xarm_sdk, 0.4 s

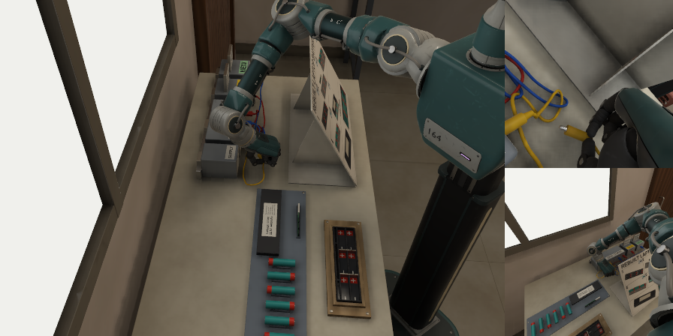R 242 -415 27, -1 1 -100, -95 32 1, 0, tips 17 37 106, 19 53 107, 7 44 63, -10 41 57, -22 41 52. Base. Camera 826 384 1012, -39 -58 -71, -83 56 1
arm.set_servo_cartesian([242.4, -415.1, 26.9, 179.3, 0.2, -108.5])
arm.set_gripper_position(0)
arm.move_thumb(17.1, 37.2, 105.9)
arm.move_index(19.0, 53.4, 107.2)
arm.move_middle(6.5, 44.2, 63.4)
arm.move_ring(-9.8, 41.3, 57.0)
arm.move_little(-21.6, 40.7, 51.7)
base.move(0.0, 0.0, 0.0)

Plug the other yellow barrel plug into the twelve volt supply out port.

arm.set_servo_cartesian([243.8, -413.7, 27.9, 179.2, 0.3, -106.0])
arm.move_thumb(18.3, 44.2, 102.8)
arm.move_index(20.0, 46.5, 104.3)
arm.move_middle(6.5, 44.9, 63.1)
arm.move_ring(-10.8, 42.7, 55.6)
arm.move_little(-21.1, 40.6, 51.8)
base.move(0.2, -0.1, 0.0)
